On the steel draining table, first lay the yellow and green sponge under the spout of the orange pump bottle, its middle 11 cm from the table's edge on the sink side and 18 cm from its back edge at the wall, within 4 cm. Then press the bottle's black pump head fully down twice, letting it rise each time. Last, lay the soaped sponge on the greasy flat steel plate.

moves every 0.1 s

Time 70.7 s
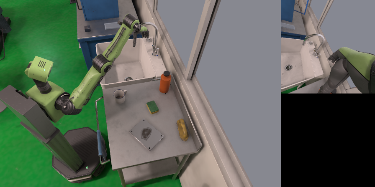C554 R502704502500600500554500584096t515488623i521606624m504606625r487607622e449703447

hold
R500498500
R500495500e500495500
R500489500e500489500
R500484500e500484500
R500479500e500480500
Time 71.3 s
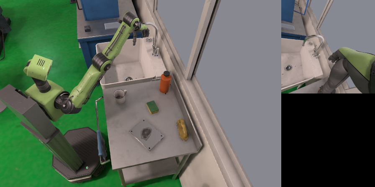C554 R502700502500600500554500584096t515488623i521606624m504606625r487607622e449699447

R500475500e499477499
R500471501e499474498
R500472501e499475499
R500473501e499476499
R501475501e500476499
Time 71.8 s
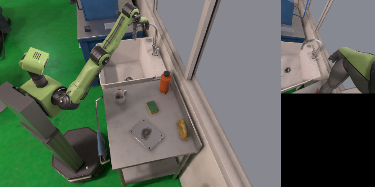C554 R502686502501600501554499584096t515488623i521606624m504606625r487607622e449686446

R501475501e500476499
R501475501e500477500
R501476500e500477500
R501476501e500477500
R501474501e500476499
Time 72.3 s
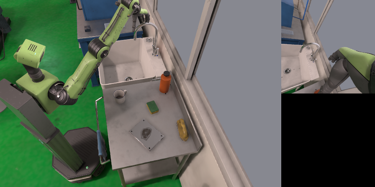C554 R502674502501600501554499584096t515488623i521606624m504606625r487607622e449674446

R501475501e499476500
R500475501e500477500
R500476501e500477500
R501475501e500477500
R501475501e500476499
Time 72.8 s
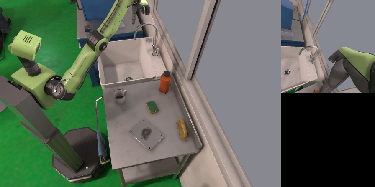C554 R502661502501600501554499584096t515488623i521606624m504606625r487607622e449661446

R501474500e500476499
R501475500e500476499
R501476500e500477500
R500479501e501478501
R500484501e501482502
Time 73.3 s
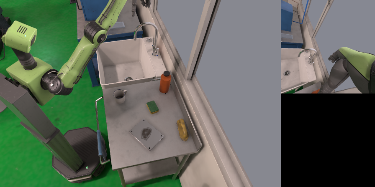C554 R502649502500600501554499584096t515488623i521606624m504606625r487607622e449649446

R500490501e501488501
R500496500
hold
hold
hold
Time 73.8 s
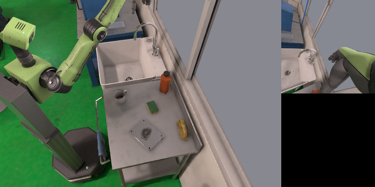C554 R502647502500600500554500584096t515488623i521606624m504606625r487607622e449646447

hold
R504506501499500500500t500505501i500495501m500495500r500495500
R509513501498501499500
R514522500496501498500i500494501m500495500r500495500
R516528500496501497500t500503501i500499500m500499500r500496500
R516532499496502496500t500510502i500495501m500498500
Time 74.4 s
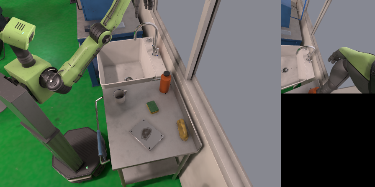C554 R507655502503600496555502584092t515493624i521599626m504601625r488601622e455658453

R515533497497502495500t500502500i500499500m500497500
R514535495497502493500t500506501i500496501m500498500
R513536493498503492500t500513501i500492501m500495500
R512538492498503491500t500497499i500501499m500499500
R511540491498503490500
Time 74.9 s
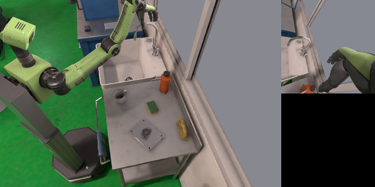C554 R515673500515598491559498581074t515505626i521592627m504597625r488599622e463685459

R509543488497503489500i500506499m500502500
R506545485497503489500
R503547482496504490500t500499500
R500549480496504491500
R499550478495504493500
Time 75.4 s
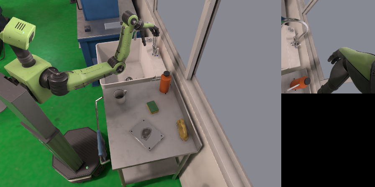C554 R519697492533593485563491577088t515495624i521598625m504598625r488599622e468716453

R498550478494504494500
R498549478494504496500
R497549478494505498500
R497550478494506499500
R498549478495506499500
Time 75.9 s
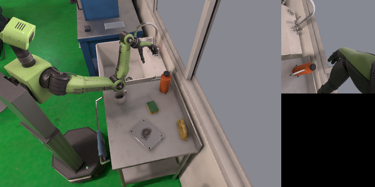C554 R518723480538588472568494573088t515495624i521598626m504598625r488599622e467740438

R500549479495506500500
R501550479495506501500
R501550480496507502500
R502550481497507502500
R503550481497507502500
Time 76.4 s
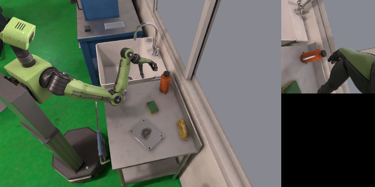C554 R518749468533586462576500565088t515495624i521598626m504598625r488599622e463754421

R504551482498506502500
R505550482499506501500
R506551482499506501500
R507550483500505501500
R507550483501505501500
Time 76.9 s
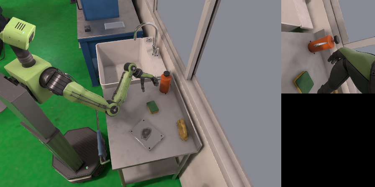C554 R521775459526586456583503556088t515495624i521598626m504598625r488599622e458762406

R507547485502505501500
R506544486502504501500
R505536488503503500500
R503528491
R502515495501501500500
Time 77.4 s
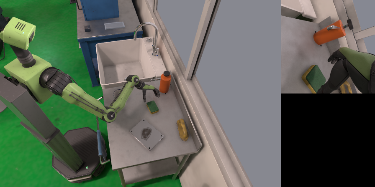C554 R524796452523588458586502551088t515495624i521598626m504598625r488599622e454765398

hold
R500500501
hold
hold
hold
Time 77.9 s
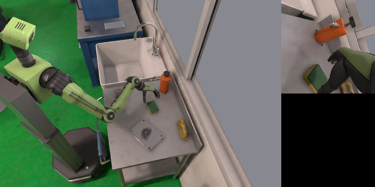C554 R524797451522588458586502550088t515495624i521598626m504598625r488599622e453765398

R501510497502501500500
R503522493504502499500t500504500i500496500m500496500r500496500
R504530490504502500500i500498500m500499500
R504531490504501500500t500506501i500497500m500498500r500495500
R504526492503501500500t500504500i500496500m500495500r500496500
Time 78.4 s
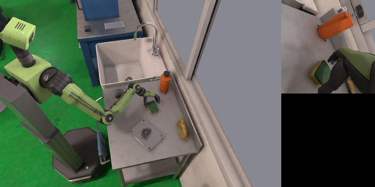C554 R526810448521590463588499548080t515500625i521595626m504596625r488594622e451767394

R502520494502500500500i500498500m500498500
R501510498t500500499i500498500m500497500
Rt500501500i500499500
Rt500506500i500495500m500497500
R500499500t500502500i500499500m500499500r500496500
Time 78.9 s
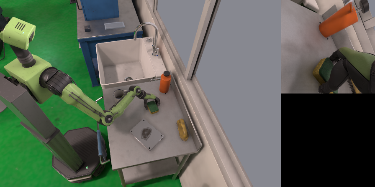C554 R526814447521591464587499548071t515505625i521590626m504592625r488592622e450767393

Rt500506500i500498500m500498500r500495500
Rt500505500i500494500m500493500r500493500
Rt500511500i500489500m500488500r500488500
Ri500489500m500488500r500494500
Rt500502500i500499500m500501500
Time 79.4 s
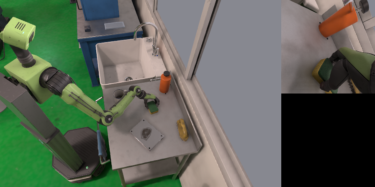C554 R526814447521591464587499548055t515511625i521582626m504581625r488581622e450767393

Rt500508499i500498499m500500499r500498500
Rt500509499i500497499r500497500
R499500501
R496497508500497500500i500496500m500497500r500497500
R492494516500493500500t500507499i500496500r500497500
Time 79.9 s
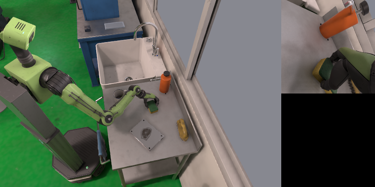C554 R525813449522591465586499551052t515515624i521582625m504582625r488579622e450767393

R489492523499490499500i500496500
R488492525499488499500i500496500m500497500
R489493524500489499500t500507500i500496500r500498500
R491495520500491499500i500496500r500497500
R495498512500494499500i500496500
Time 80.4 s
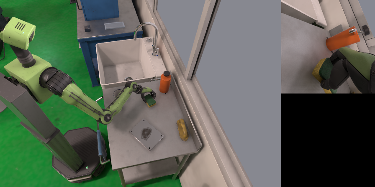C554 R520809460530590468575498566049t515516624i521580625m504580625r488577622e447770397

Rt500507499i500496500m500497500
hold
R500500500t500507499i500496500
R499500501t500507499i500495500r500498500
R497499507500497500500
R494498515500493499500
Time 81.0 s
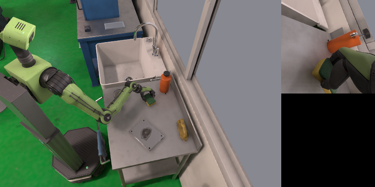C554 R520809462532590470573497568047t516517624i521579626m504579625r487576622e447771398

R492498522500489498500t500507499m500497499r500498499
R490499527500487497500
R491499532500486496500t500508499r500498500
R493501536501485496500m500498500r500498500
R498503536501487496500
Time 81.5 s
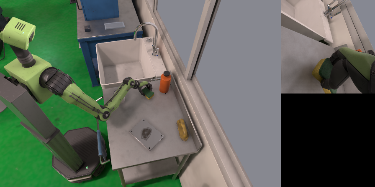C554 R516809478544588479554493584046t516517624i521578626m504578625r487575622e443774406

R502504533501490497500
R509506523500493497500
R513508513499496498500
R514508504498498498500
R512506499498499498500
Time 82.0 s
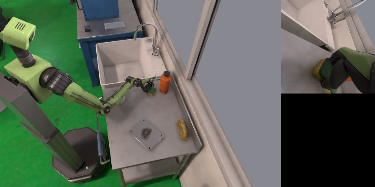C554 R522812486549585482546493589046t516517624i521578626m504578625r487575622e443773416

R507504498t499502500i500500499m500501500r500503500
Rt499492500i500507500m500508500r500511500
R500500500500500500500t499486500i500512500m500512500r500516500
Rt500487500i500511500m500511500r500514500
Rt500490500i500507500r500507500
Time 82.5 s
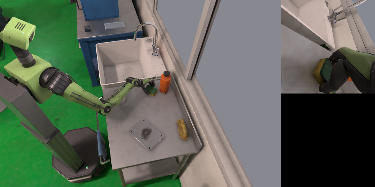C554 R523813486550585481546493589072t515504624i521591625m504591625r487591622e444773416

Rt500496500i500502500m500502500
Rt500499500
Rt500501500
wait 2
R497490502499499500500t500497500i500504500m500504500r500504500
R494479504t500504500i500496500m500496500r500497500
R494467506499500499500t500512500i500489500m500488500r500489500
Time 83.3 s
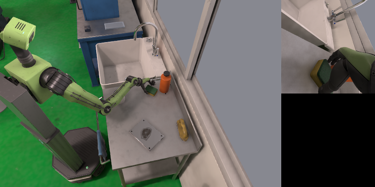C554 R522809487550584481545493589077t515501624i521593626m504593625r487593622e444773416

R495459505t500512500i500489500m500488500r500489500
R499452504501503499500t500511500i500489500m500488500r500489500
R504449501503505499500t500510500i500488500m500488500r500488500
R510447500505507498500t500510500i500489500m500489500r500489499
R514448500507508498500t500508500i500494500m500495500r500494499
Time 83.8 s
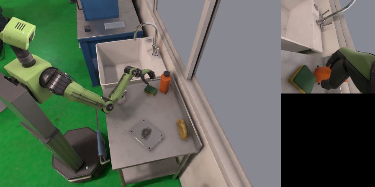C554 R522785488551584481551489586039t515519625i521573626m504572625r487574622e449768418

R519450500509509497500t500503500i500497500m500498500r500497500
R524452500511508496500t500499500
R530456500512508495500t501504499i500495499m500497499
R534460501512508495500t500502500i500499500m500499500
R536470501512507496500
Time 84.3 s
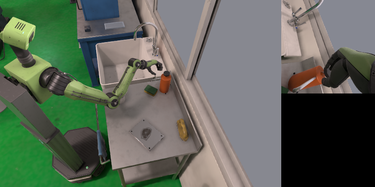C554 R536761489554583489561470573030t515524624i521568625m504569625r487571622e459759421

R536481501511506497500
R531495500510505498500i500501500
R525503500508504500500
R514505500
R505501500
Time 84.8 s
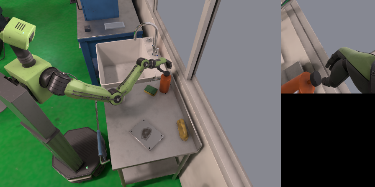C554 R550758490555584497566459562031t515524625i521570625m504570625r487571622e463753424

hold
hold
hold
R503504500506502500500t500505500i500495500m500496500r500495500
R505509501511503501500m500495500r500494500
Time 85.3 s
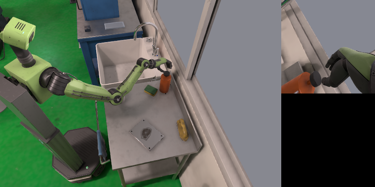C554 R551758490555584499567457561030t515524625i521569626m504569625r487570622e463753423

R505513500508502501500t500505500i500495500m500495500r500494500
R503515500t500505500i500494500m500495500r500494500
R501516500501499500500t500505500i500495500m500495500r500494500
R500517501i500494500m500495500r500494500
R500520500500499501500t501504500i500494500m500495500r500494500
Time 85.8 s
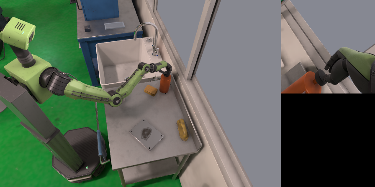C554 R552765491554584506567452557011t514535624i521560626m504561625r487560622e462755421

R501525500t501502501i500494500m500495500r500494500
R502526500500499502500t502500501i500494500m500495500r500494500
R503526500t503498502i500494500m500494500r500495499
R503521500t503495503m500494500
Rt504495503
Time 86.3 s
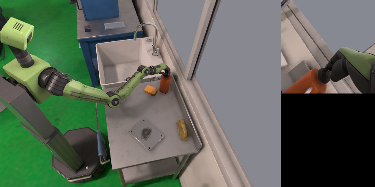C554 R551770490554584508566451557000t511547621i521554627m504555627r487552621e461757421

Rt504495504
Rt504493503i500495498
R504516501t505506498i499487495m501491496
R504505501498501502500t506516492i498481492m501488494
R504493501t509531479i497471485m501483490
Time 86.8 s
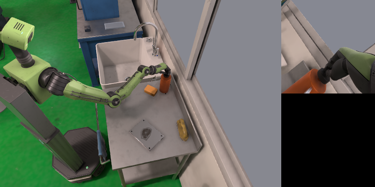C554 R552768491554584507567452557000t513549621i523552626m504553627r487551621e461757421

R502485500498502501500t508531480
R500484500i496475486m501485491
R499487499t507529481
R500493500i497479488
R500506500m503486492
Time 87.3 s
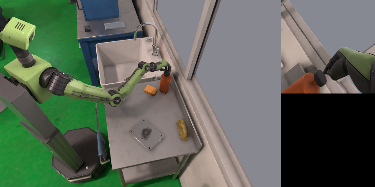C554 R552763491554584505568453556000t512551620i521546624m501551625r487551621e463755422

R500515500
R500521500500499501500t508525484i498482490m504488493
R500522500t505517490i499487494m503490495
R500524500499499501500t504510494i500492497m503492497
R501524499499499501500t502502498i502496499m502494498
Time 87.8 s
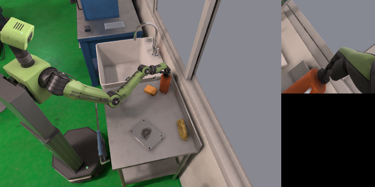C554 R552769491554584507567452557000t513551620i522547625m502552626r487551621e461756421

R503521500t502494501i503501501m502497499
R502522500498500503500t499492502i500502501m501498499
R502521501t499494501
Rt499495501
R503519502t499495501
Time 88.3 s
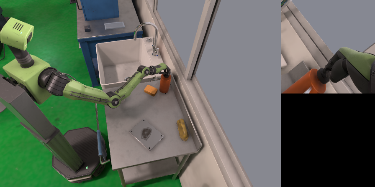C554 R552769490555583508566451557000t513547620i523549625m504551626r487551621e461757421

R503508502497501503500t499495501i501502501
R504495501497502502500t498494501i502502501m500500499r500500501
R503484501t498483504i503512503m499511503r499511503
R499479500497501500500t498464505i504534505m498529504r499528504
R492481498495499498500t498453502i501547501m500544501r499539501
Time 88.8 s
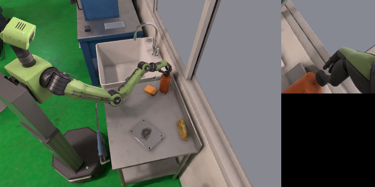C554 R552762491554584504568454557030t511524624i527569629m502569629r486569625e462755422

R484485497493497498500t501461499i498537498m501535498r501536497
R477495497490496498500i497521497
R473503497489495500500t502492499i497508498m501508497r501510498
R470515498487494501500m500504499
R467524499485493502500t501500501i498500500
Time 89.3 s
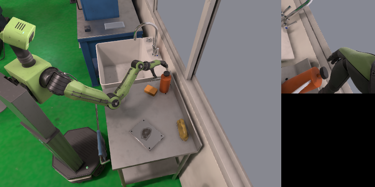C554 R539764489555583493561465571090t513494623i523599626m504598625r487599622e460759419

R466532499485492503500t501501501i499500500m500501500
R467537499486492504500t501501501
R471542500487492505500
R476544502489492505500
R481543503491493504500t501501501i499499499
